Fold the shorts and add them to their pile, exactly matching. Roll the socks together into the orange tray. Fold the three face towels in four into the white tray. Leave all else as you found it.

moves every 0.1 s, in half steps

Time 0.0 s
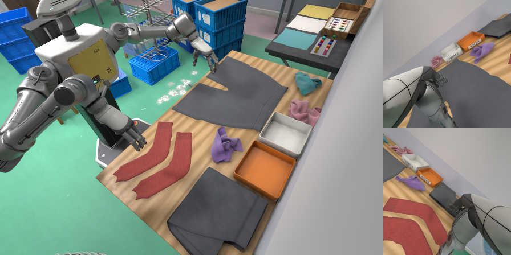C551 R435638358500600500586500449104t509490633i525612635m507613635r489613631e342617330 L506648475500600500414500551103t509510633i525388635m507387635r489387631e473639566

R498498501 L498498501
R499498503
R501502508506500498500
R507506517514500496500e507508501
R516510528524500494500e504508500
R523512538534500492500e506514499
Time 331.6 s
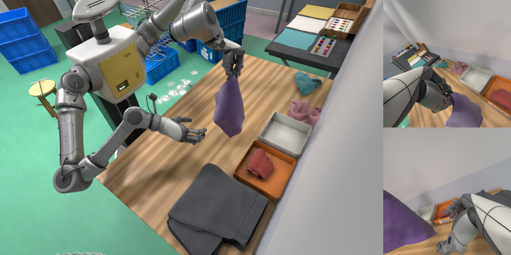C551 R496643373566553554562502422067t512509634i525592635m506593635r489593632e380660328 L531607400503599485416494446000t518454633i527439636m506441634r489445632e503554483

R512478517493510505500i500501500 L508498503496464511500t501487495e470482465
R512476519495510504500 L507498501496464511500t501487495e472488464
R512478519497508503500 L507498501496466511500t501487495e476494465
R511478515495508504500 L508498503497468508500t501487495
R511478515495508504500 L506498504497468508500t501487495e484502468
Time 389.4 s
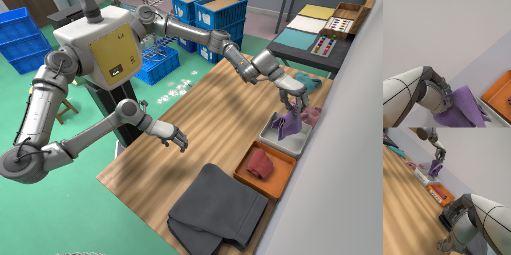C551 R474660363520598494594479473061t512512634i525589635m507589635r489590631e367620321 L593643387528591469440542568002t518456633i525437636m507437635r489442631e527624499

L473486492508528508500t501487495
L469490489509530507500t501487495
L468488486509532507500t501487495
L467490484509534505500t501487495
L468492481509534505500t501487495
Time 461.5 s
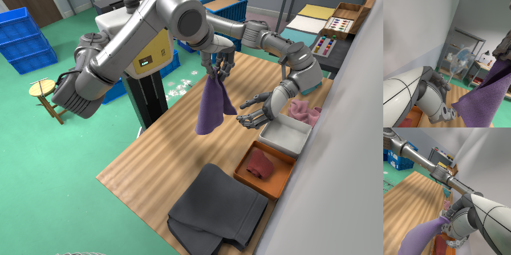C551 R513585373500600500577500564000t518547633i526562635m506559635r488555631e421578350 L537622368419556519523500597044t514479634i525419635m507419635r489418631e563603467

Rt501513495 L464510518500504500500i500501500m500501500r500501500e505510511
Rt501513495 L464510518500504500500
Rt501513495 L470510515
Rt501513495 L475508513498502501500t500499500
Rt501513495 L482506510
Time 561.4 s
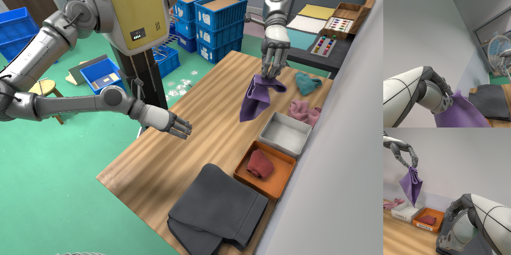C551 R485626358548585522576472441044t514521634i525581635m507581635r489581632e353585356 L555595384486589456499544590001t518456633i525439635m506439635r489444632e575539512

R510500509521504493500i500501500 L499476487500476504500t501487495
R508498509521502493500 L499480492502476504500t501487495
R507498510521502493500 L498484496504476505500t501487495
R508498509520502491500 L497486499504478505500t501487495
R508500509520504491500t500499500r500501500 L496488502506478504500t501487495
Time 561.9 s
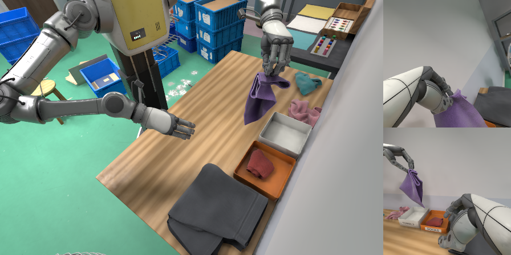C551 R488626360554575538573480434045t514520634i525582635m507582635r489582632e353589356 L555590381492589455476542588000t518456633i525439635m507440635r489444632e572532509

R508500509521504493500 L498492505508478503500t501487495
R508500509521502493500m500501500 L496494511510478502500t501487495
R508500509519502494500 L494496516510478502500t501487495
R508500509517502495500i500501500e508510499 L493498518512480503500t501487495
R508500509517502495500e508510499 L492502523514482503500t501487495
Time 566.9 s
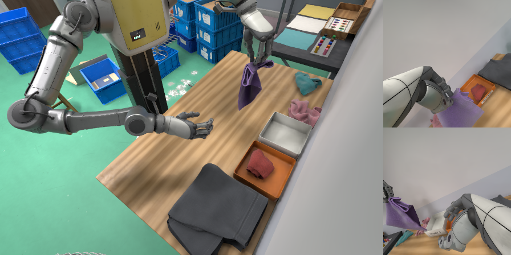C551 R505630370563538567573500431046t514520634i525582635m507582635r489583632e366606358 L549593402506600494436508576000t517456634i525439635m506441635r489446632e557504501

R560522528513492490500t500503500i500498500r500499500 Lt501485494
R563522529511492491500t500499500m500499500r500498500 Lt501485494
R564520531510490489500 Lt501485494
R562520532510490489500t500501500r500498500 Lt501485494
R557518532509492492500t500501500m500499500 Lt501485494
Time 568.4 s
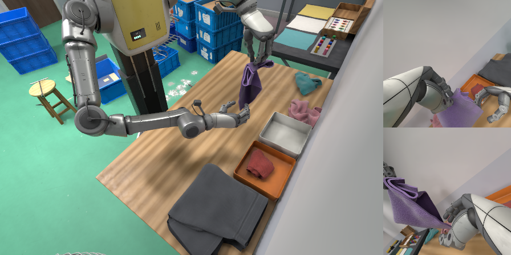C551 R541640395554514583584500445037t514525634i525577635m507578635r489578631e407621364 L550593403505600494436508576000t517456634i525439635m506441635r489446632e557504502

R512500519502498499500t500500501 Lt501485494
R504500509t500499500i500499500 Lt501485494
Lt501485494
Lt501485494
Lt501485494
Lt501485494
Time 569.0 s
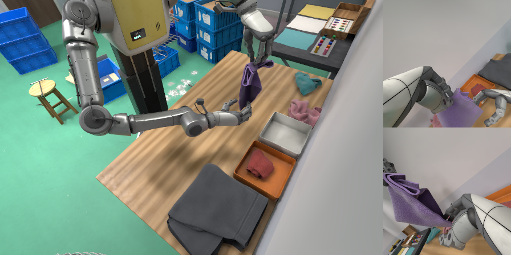C551 R543641398553512584585500447036t514525634i525576635m507577635r489577631e409621365 L550593403505600494436508576000t517456634i525439635m506441635r489446632e557504502

Rt500503500i500498500m500497500r500497500 Lt501485494
R500498500t500502500i500500501m500499500 Lt501485494
Rt500508499i500497500m500498500 Lt501485494
Rt500501500i500499500 Lt501485494
Rt500503499i500497499m500498499 Lt501485494
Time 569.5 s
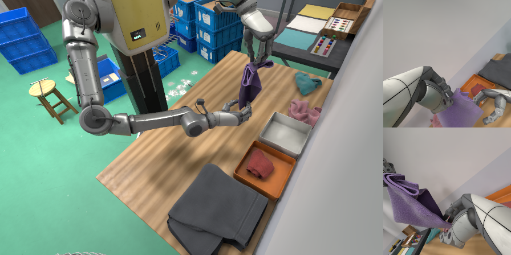C551 R544641398553512584584500447028t515530633i525573635m507574635r489575631e409621364 L550593403505600494436508576000t517456634i525439635m506441635r489446632e557504502

Rt500498501i500499500m500499500r500499500 Lt501485494
Rr500497500 Lt501485494
Rt500504500i500498500m500499500r500497500 Lt501485494
Rt500501500i500500501m500499500r500499500 Lt501485494
Rt500501500i500501500r500499500 Lt501485494
Rt500507498i500497499m500498499 Lt501485494
Rt500501500i500498500m500499500r500499500 Lt501485494
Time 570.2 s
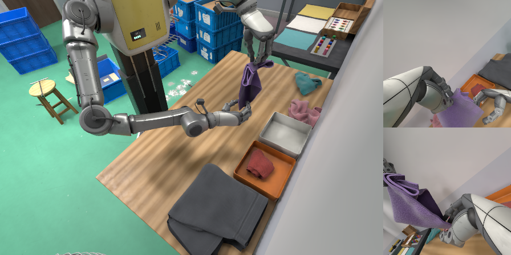C551 R544641398553512584584500447025t515532634i525572635m507572635r489571631e409621365 L550593403505600494436508576000t517456634i525439635m506441635r489446632e557504502

R501498502t500502500i500496500m500496500r500497500 Lt501485494
Lt501485494
Rt500502500m499500500 Lt501485494
Rt501509498i500496499m500499500r500496500 Lt501485494
Rt500500501i500499500r500499500 Lt501485494
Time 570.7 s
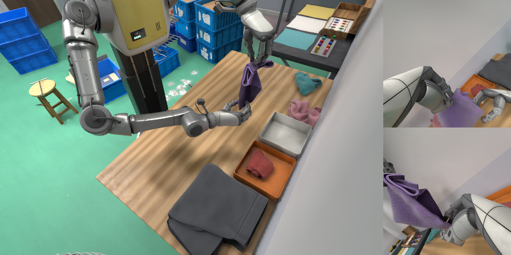C551 R544641398553512584585500447017t516536633i525568635m506570635r489568631e409621365 L550593403505600494436508576000t517456634i525439635m506441635r489446632e557504502

Rt500501500i500499500r500497500 Lt501485494
Rt500506498i499496499m500497499r500496500 Lt501485494
Rt501515495i499491498m500495499 Lt501485494
Rt501513496i499492498m500495499 Lt501485494
Rt500508497r500498500 Lt501485494
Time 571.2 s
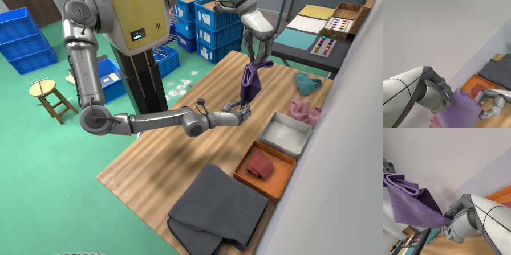C551 R544641398553512584584500447002t518545631i524562634m507564634r489563631e409621365 L550593403505600494436508576000t517456634i525439635m506441635r489446632e557504502

Rt500507497i500495498m500497499r500498500 Lt501485494
Rt500508497 Lt501485494
Rt500508497 Lt501485494
Rt500508497i499494498r500499500 Lt501485494
Rt500508497 Lt501485494
Rt500508497 Lt501485494
Rt500508497m500497499 Lt501485494
Rt500508497 Lt501485494
Rt500508497 Lt501485494
Rt500508497 Lt501485494
R495496498498500501500t500508497 Lt501485494
R488490492494500502500t500508497 Lt501485494
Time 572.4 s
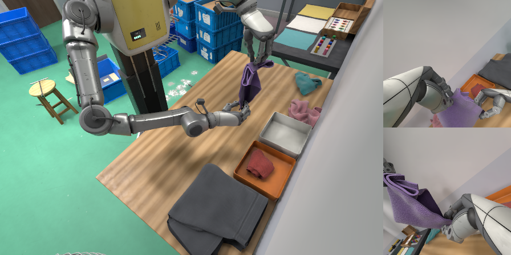C551 R544640398553513584584500447001t518545631i524562634m507563634r489560631e409621364 L550593403505600494436508576000t517456634i525439635m506441635r489446632e557504502

R483486486490498507500t500508497 L496498500t501485494
R479482481486498508500t500508497 Lt501485494
R474478476484498509500t500508497 Lt501485494
R471478473482498510500t500508497 Lt501485494
R471476473481498512500t500508497 L496498502t501485494
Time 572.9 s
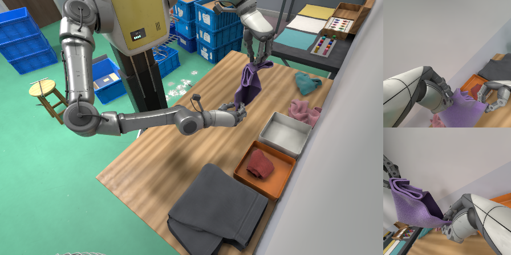C551 R538637392551527582585500447001t518545631i524562634m507563634r489560631e404611357 L549593402505600494436508576000t517456634i525439635m506441635r489446632e557504501

R471472473480496513500t500508497 L496498502499500498500t501485494
R472472475480496513500t500508497 Lt501485494
R474472476479498511500t500508497 Lt501485494
R478472479479498511500t500508497 L497498503500502500500t501485494
R479470481480496513500t500508497 L497498503t501485494
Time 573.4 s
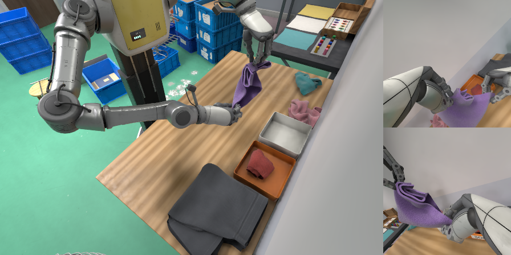C551 R531631384545548575586499449001t518545631i524562634m507563634r489560631e400593349 L549593402506600494436509577000t517456634i525439635m506441635r489446632e557504501

R481468482480496513500t500508497 L499500503498500501500t501485494
R482466484477494512500t500508497 Lt501485494
R482464484477494512500t500508497e516390487 L499500503497500503500t501485494
R483462486477494512500t500508497e520382491 L499500503t501485494
R483462486477494512500t500508497e519384498 L500500504497500503500t501485494
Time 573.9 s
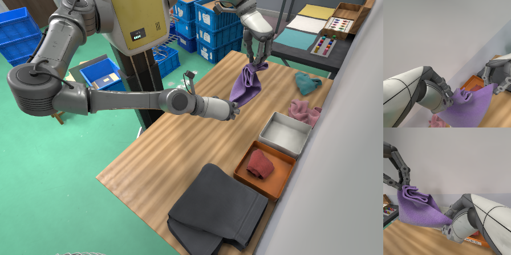C551 R527623379536567566588499453001t518545631i524562634m507563634r489560631e401568345 L549594402504600492436509577000t517456634i525439635m506441635r489446632e558505502

R484460487477492512500t500508497e519384505 L500500504497500503500t501485494
R486458488475492513500t500509497 L499500503495500504500t501485494
R489458490475492513500t500509497 L499500503495502504500t501485494
R488464492475494513500t500509497 L500502504497502503500t501487495i498509497m500503498r500499500
R491462495475494513500t500509497i499493498r500499500 L500502504497500503500t500496498i499503498m500498499r500493500
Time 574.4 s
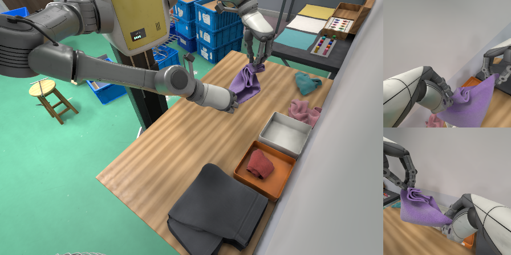C551 R523614375524582551591499458001t518545632i524562634m507563634r489560631e405541348 L549594403501599489437509577000t517456634i525439636m506441635r489445632e560507504

R492462497475492513500t500509497 L499502503497500503500t499502500i500500499m500498500
R494460501473492514500t500509497 L499500503496500506500t498509501i500495500m500493501r500489500
R494460502472494512500t500509497 Lt499507501i500498500m500497501r500495500
R495460504472494512500t500509497m499497500 L500500504495500504500t499508500i500495500m500495500r500494500
R495460504472492512500t500510496m499496499r500499500e538412553 L499500503495500504500t500502500i500498500m500499500r500498500
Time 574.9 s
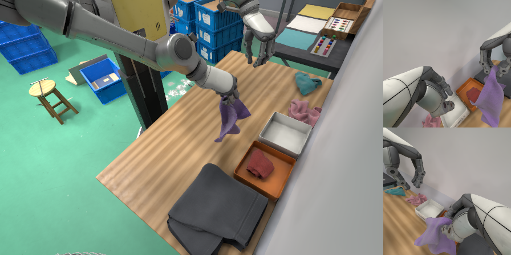C551 R521604373512594532593500464001t518545632i524562634m506563635r489559631e411518357 L549595403497599486436509576014t516465634i525434635m506434635r489433632e561509507

R496458502470492511500t500510496i499492498e535420555 L500502504495500504500t499504500i500495500m500495500r500495500
R497460503470492511500t500510497e525440544 L501502506495502504500t500502500i500498500m500497500r500498500
R495464504472492510500t500510496e518460531 L501502506496502506500t499505500i500495500m500495500r500495500
R496466506472490510500t501511496i499492497m500496499r500499500e516468526 L500500504496500506500t500502500i500498500m500498500r500498500
R495470504474490509500t501511496 L500502504494500507500t499504500i500495500m500496500r500495500
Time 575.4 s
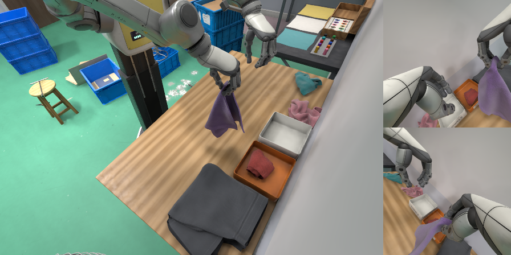C551 R521595373502600507596500472001t518545633i524561635m506562635r489558631e416504367 L550596403492598482436509576024t515470634i525429635m506429635r489428632e563512510

R494474502473490507500t501511496 L502502506494502507500t499507500i500493500m500493500r500494500
R496476502475490507500t501512496r500499500 L506502508493502509500t499508500i500492500m500492500r500492500
R496478500475488507500t501512496i499491497 L509502511493504509500t499506500
R494480501475486507500t501512496m500496498 L514504513492506512500
R492482501474484505500t501512495m500495498e502498504 L518504516493508514500
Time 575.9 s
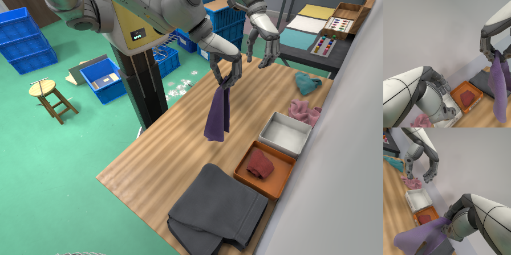C551 R520590371497599484598500482000t518545633i525561635m506562635r489557631e418497374 L552597406482596477438508578041t514478634i525421635m506421635r489420632e566517517

R491486500476484504500t501512495r500499500e498508494 L521504517493508514500
R493488499477484503500t501512495e500504496 L519504514491508515500t500502500i500498500m500498500r500498500
R496490500479486502500t501512495e505498502 L516506511492508517500
R496492502481486502500t501512495e506498504 L515512509490508517500t500502500i500498500m500498500
R494494502483488501500t501512495 L512518508491508519500
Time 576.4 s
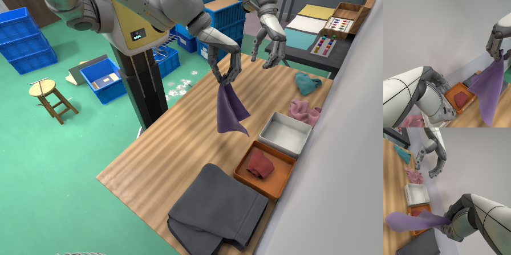C551 R519587371498594465600500495000t518545633i525561635m506561635r489556631e417497373 L557599408467590471443505582045t514480634i525419635m506419635r489418632e568522526

R495494504483490501500t501512495 L509524507490506522500t500501500i500499500m500499500r500499500
R495496504485490500500t501512495 L511532504489506524500t500501500
R497498503485490500500t501512495 L510540502487506525500t500501500i500499500m500499500
R496498502485492500500t501512496 L507544501486506528500t500501500
R496498502487492499500t501512496 L508544503488506527500t500501500i500499500m500499500r500499500
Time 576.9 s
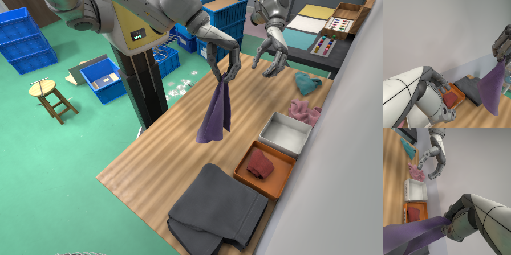C551 R519586371502588452600500504000t518545633i525561635m506561635r489556631e418497374 L559608409446577465448502585047t513481634i525417635m507417636r489417632e572535530

R494498502488492498500t501512496 L508542503489504524500
R494496502491494500500t501512495 L505536502489504520500t500501500i500499500m500499500
R494498501491496500500t501512495 L503530501492504517500
R496498502494496501500t501512495 L501520502494502511500
Rt501512495 L498510501496500506500
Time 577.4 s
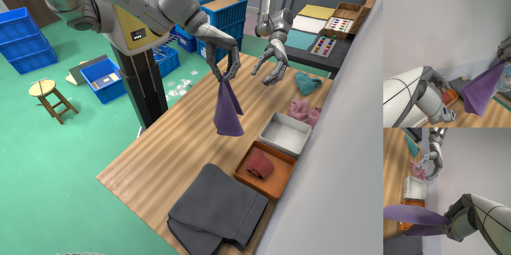C551 R519586371504584446600500509000t518545633i525561635m506561635r489556631e418497373 L560616409434565462450500587049t513482634i525417635m507416636r489416632e575545529

Rt501512495
Rt501512495
Rt501513495
Rt501513496
R496498500t501513496
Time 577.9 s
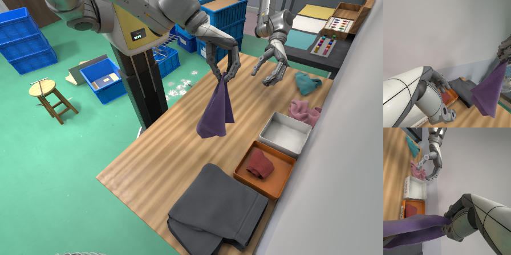C551 R519586371504584446600500509000t518545633i525561635m506561635r489556631e418497373 L560616409434564462450500587049t513482634i525417635m507416636r489416632e575547530

Rt501512495 L495498498
R493500499t501512495i499490496m500495498
Rt501513495
R496498500t501513495
Rt501513495 L496498500
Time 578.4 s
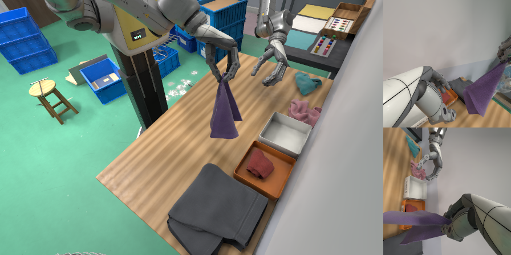C551 R519586370504584446600500509000t518545633i525561635m506561635r489556631e417498373 L560616409434564462450500587049t513482634i525417635m507416636r489416632e575547530

Rt501513495
Rt501513495
Rt501513495
Rt501513495
Rt501513495
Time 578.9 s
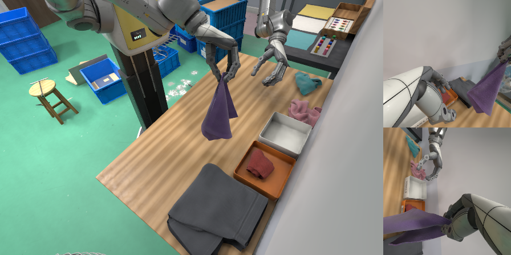C551 R519586371504584446600500509000t518545633i525561635m506561635r489556631e417497373 L560616409434564462450500587049t513482634i525417635m507416636r489416632e575547530

Rt501513495
Rt501513495
Rt501513495
Rt501513495
Rt501513495
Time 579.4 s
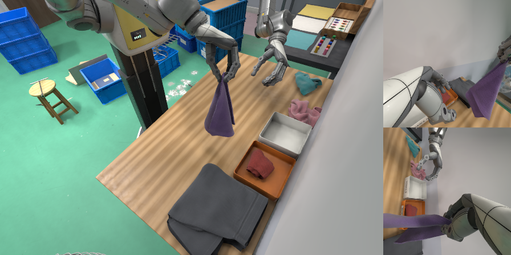C551 R519586371504584446600500509000t518545633i525561635m506561635r489556631e417497373 L560616409434564462450500587049t513482634i525417635m507416636r489416632e575547530

Rt501513495
Rt501513495
Rt501513495
Rt501513495
Rt501513495
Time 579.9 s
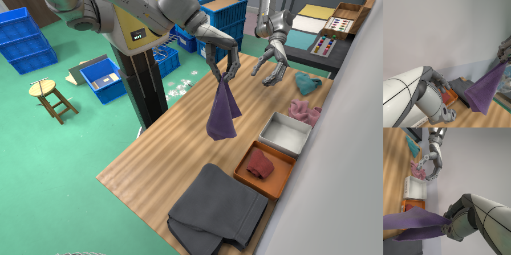C551 R519586371504584446600500509000t518545633i525561635m506561635r489556631e417497373 L560616409434564462450500587049t513482634i525417635m507416636r489416632e575547530

Rt501513495
Rt501513495
Rt501513495
Rt501513495
Rt501513495
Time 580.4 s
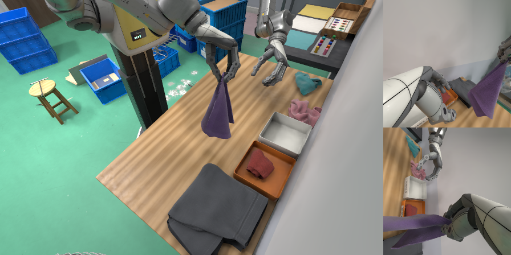C551 R519586371504584446600500509000t518545633i525561635m506561635r489556631e417497373 L560616409434564462450500587049t513482634i525417635m507416636r489416632e575547530

Rt501513495
Rt501513495
Rt501513495
Rt501513495
Rt501513495
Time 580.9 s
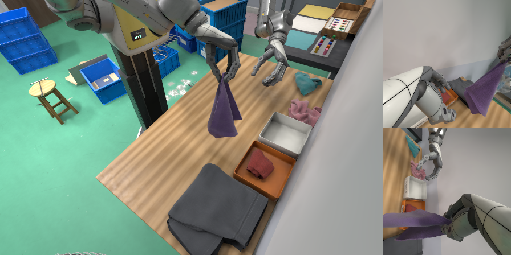C551 R519586371504584446600500509000t518545633i525561635m506561635r489556631e417497373 L560616409434564462450500587049t513482634i525417635m507416636r489416632e575547530

Rt501513495
Rt501513495
Rt501513495
Rt501513495
Rt501513495
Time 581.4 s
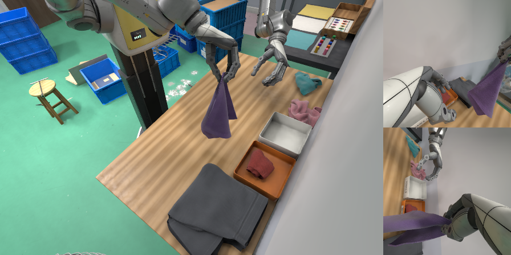C551 R519586371504584446600500509000t518545633i525561635m506561635r489556631e417497373 L560616409434564462450500587049t513482634i525417635m507416636r489416632e575547530

Rt501513495
Rt501513495
Rt501513495
Rt501513495
Rt501513495
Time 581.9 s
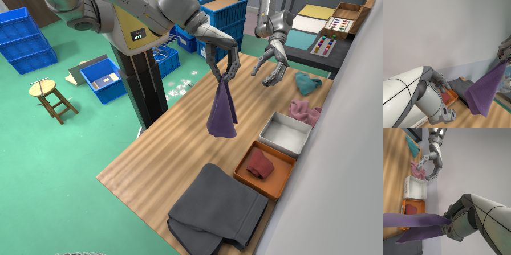C551 R519586371504584446600500509000t518545633i525561635m506561635r489556631e417497373 L560616409434564462450500587049t513482634i525417635m507416636r489416632e575547530

Rt501513495
Rt501513495
Rt501513495
Rt501513495
Rt501513495
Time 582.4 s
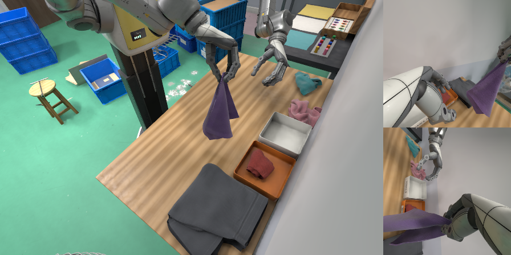C551 R519586371504584446600500509000t518545633i525561635m506561635r489556631e417497373 L560616409434564462450500587049t513482634i525417635m507416636r489416632e575547530

Rt501513495
Rt501513495
Rt501513495
Rt501513495
Rt501513495
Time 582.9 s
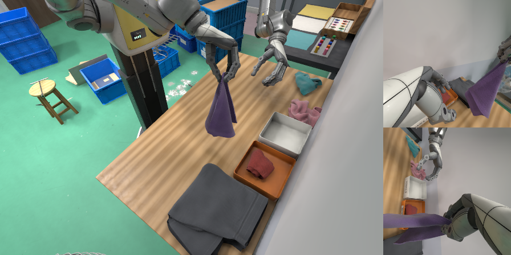C551 R519586371504584446600500509000t518545633i525561635m506561635r489556631e417497373 L560616409434564462450500587049t513482634i525417635m507416636r489416632e575547530

Rt501513495
Rt501513495
Rt501513495
Rt501513495
Rt501513495
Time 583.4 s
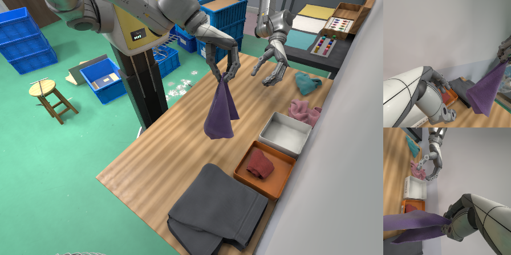C551 R519586371504584446600500509000t518545633i525561635m506561635r489556631e417497373 L560616409434564462450500587049t513482634i525417635m507416636r489416632e575547530

Rt501513495
Rt501513495
Rt501513495
Rt501513495
Rt501513495
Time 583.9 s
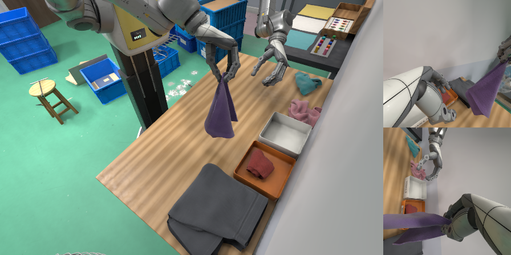C551 R519586371504584446600500509000t518545633i525561635m506561635r489556631e417497373 L560616409434564462450500587049t513482634i525417635m507416636r489416632e575547530

Rt501513495
Rt501513495
Rt501513495
Rt501513495
Rt501513495
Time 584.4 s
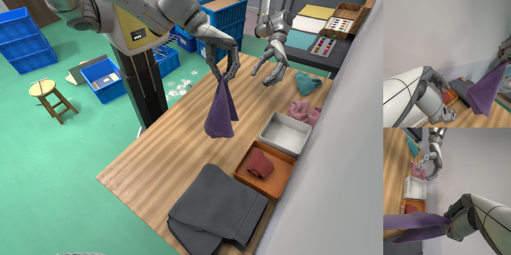C551 R519586371504584446600500509000t518545633i525561635m506561635r489556631e417497373 L560616409434564462450500587049t513482634i525417635m507416636r489416632e575547530

Rt501513495
Rt501513495
Rt501513495
Rt501513495
Rt501513495
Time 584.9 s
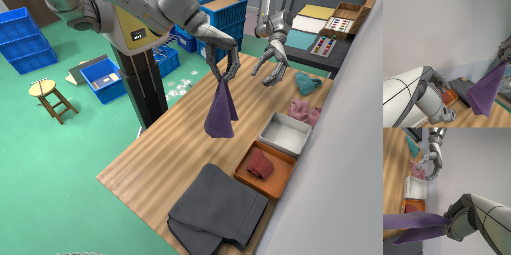C551 R519586371504584446600500509000t518545633i525561635m506561635r489556631e417497373 L560616409434564462450500587049t513482634i525417635m507416636r489416632e575547530

Rt501513495
Rt501513495
Rt501513495
Rt501513495
Rt501513495
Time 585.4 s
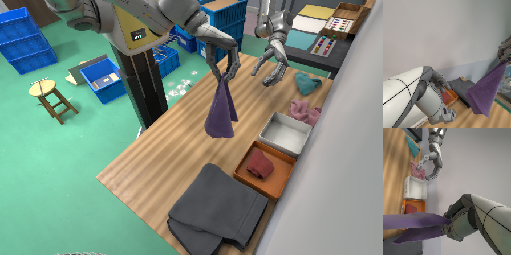C551 R519586371504584446600500509000t518545633i525561635m506561635r489556631e417497373 L560616409434564462450500587049t513482634i525417635m507416636r489416632e575547530

Rt501513495
Rt501513495
Rt501513495
Rt501513495
Rt501513495
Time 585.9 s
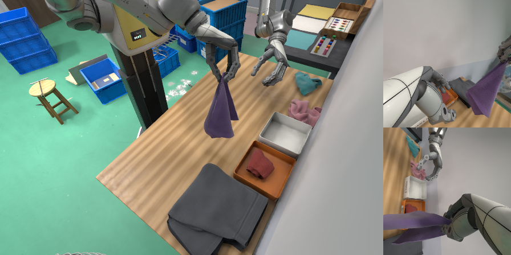C551 R519586371504584446600500509000t518545633i525561635m506561635r489556631e417497373 L560616409434564462450500587049t513482634i525417635m507416636r489416632e575547530

Rt501513495
Rt501513495
Rt501513495
Rt501513495
Rt501513495
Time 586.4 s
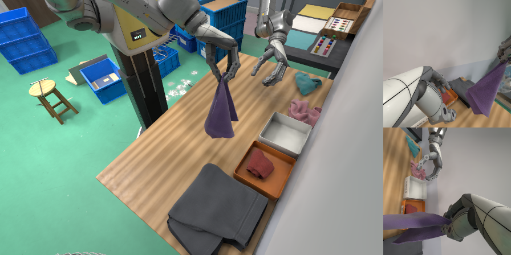C551 R519586371504584446600500509000t518545633i525561635m506561635r489556631e417497373 L560616409434564462450500587049t513482634i525417635m507416636r489416632e575547530

Rt501513495
Rt501513495
Rt501513495
Rt501513495
Rt501513495
Rt501513495
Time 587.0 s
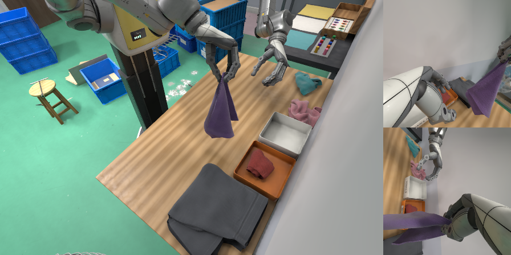C551 R519586371504584446600500509000t518545633i525561635m506561635r489556631e417497373 L560616409434564462450500587049t513482634i525417635m507416636r489416632e575547530

Rt501513495
Rt501513495
Rt501513495 L496500500i500501500m500501500
Rt501513495 L495502489501506502500
Rt501513495 L494506476499512503500t500499500m500502500r500501500
Rt501513495 L492508462499516503500t500496500i500501500
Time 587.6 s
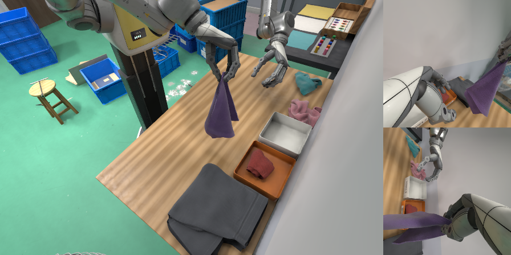C551 R519586371504584446600500509000t518545633i525561635m506561635r489556631e417497373 L560617407432563464454500589048t513482634i525417635m507417636r489416632e576545525

Rt501513495 L493514453500518504500t500499500r500502500e501498417
Rt501513495 L492514447498522505500t500497500i500501500m500501500e498504405
Rt501513495 L492518447498524505500t500499500m500501500
Rt501513495 L489516444498526505500t500498500i500501500
Rt501513495 L486514443498526505500t500493499i500504500m500503499r500502500
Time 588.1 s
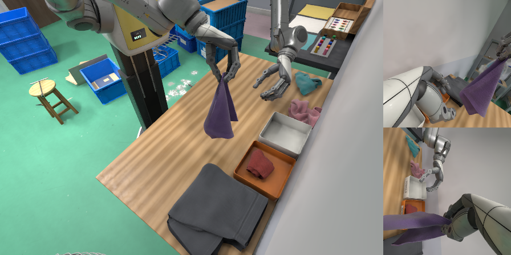C551 R519586371504584446600501509000t518545633i525561635m506561635r489556631e417497373 L558621394423560478472500596043t514479634i525419635m506419635r489418632e575546501

Rt501513495 L483514446498524505500t500499500i500502500m500501500
Rt501513495 L479514450498524505500t500497500m500502500r500502500
Rt501513495 L473510453498524505500t500502500i500501500e479552422
Rt501513495 L469508454501524506500t500501500i500501500r500502500e477562427
Rt501513495 L467510458501524506500t500501500m500501500
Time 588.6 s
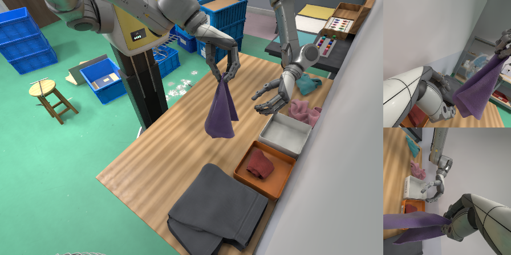C551 R519586370504584446600500509000t518545633i525561635m506561635r489556631e417497373 L553624381417555496495500600038t514476634i525422635m506422635r489421632e570556480

Rt501513495 L462508458501524506500m500501500r500502500
Rt501513495 L458508459500524504500t500499500
Rt501513495 L459506461500522504500t500493499i500503500m500502500r500502500e456570429
Rt501513495 L467506469500518504500t500498500i500502500r500501500e457570440
Rt501513495 L476504480500514504500t500498500
